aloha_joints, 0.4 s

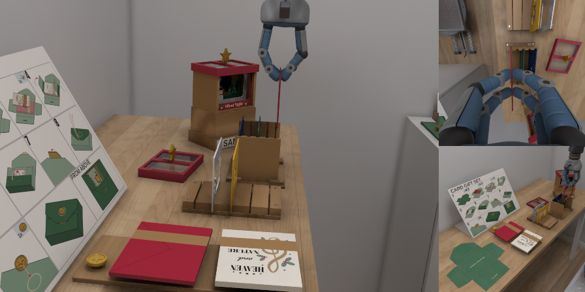R joints 46 23 99 0 58 -46, 670 -388 220, 0 1 -100, 100 0 0, 0, tips 18 -6 146, 18 7 147, -18 7 146, -18 -7 146. Torso joints 380. Camera 686 608 383, 9 -95 -31, -99 -11 4
[0.801, 0.400, 1.725, 0.003, 1.021, -0.803, 0.00, 0.018, -0.006, 0.146, 0.018, 0.007, 0.147, -0.018, 0.007, 0.146, -0.018, -0.007, 0.146, 0.380]

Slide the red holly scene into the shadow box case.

[0.812, 0.427, 1.719, -0.002, 0.998, -0.811, 0.00, 0.018, 0.004, 0.141, 0.018, -0.009, 0.139, -0.018, -0.006, 0.140, -0.018, 0.006, 0.139, 0.380]
